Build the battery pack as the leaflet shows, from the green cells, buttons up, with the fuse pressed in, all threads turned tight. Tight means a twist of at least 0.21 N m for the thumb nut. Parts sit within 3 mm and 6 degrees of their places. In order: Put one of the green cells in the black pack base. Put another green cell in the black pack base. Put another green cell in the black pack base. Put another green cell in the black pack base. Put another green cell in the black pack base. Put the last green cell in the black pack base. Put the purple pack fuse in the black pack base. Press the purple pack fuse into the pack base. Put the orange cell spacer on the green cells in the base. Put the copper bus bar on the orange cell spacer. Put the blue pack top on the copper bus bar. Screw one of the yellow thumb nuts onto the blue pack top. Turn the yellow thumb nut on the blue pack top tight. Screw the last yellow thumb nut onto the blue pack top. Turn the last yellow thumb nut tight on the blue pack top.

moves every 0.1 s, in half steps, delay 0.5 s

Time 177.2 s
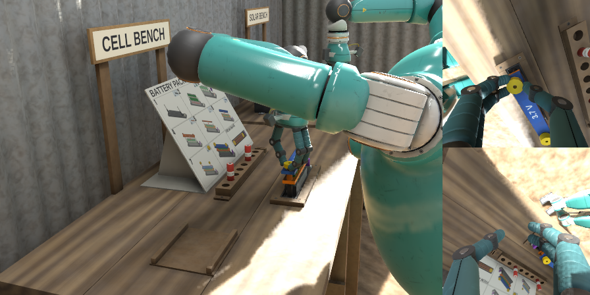C518 R581569580500600500536500407038t500472645i512527646m488527646e656514582 L537592503499600499444500583018t500518645i512483646m488483647e488521449

L500498500500604500500
L500498500500604500500e498506496
L501498498500606500500
L501500498499606502500
L501500498499604502500
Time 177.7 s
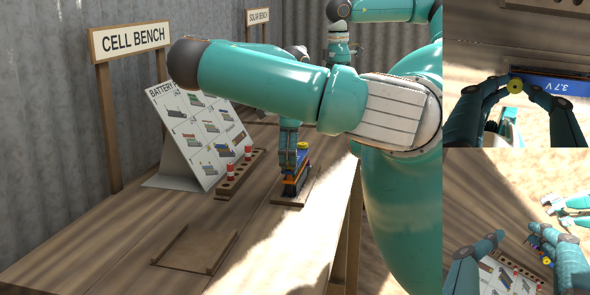C518 R581569580500600500536500407038t500472645i512527646m488527646e656513582 L537592503498600500538501592018t500518645i512483646m488483647e487524450

L501498498500604500500
L499498497500606500500e496506495
L498498499500606500500
L498498499500604500500
L498498499500604500500
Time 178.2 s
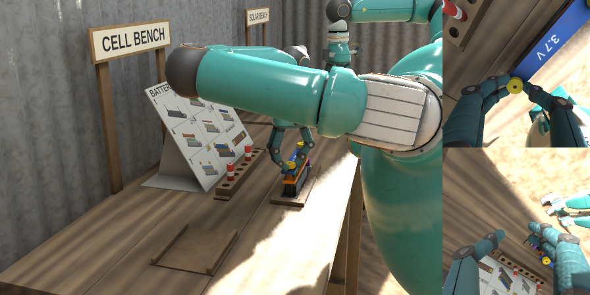C518 R581569580500600500536500407038t500472645i512527646m488527646e656513582 L537592502499600501598501519018t500518645i512483646m488483647e486528449

L498500499499604502500e498502496
L498498499499606502500
L498498499500606500500
L498500499500604500500
L497498501499604502500
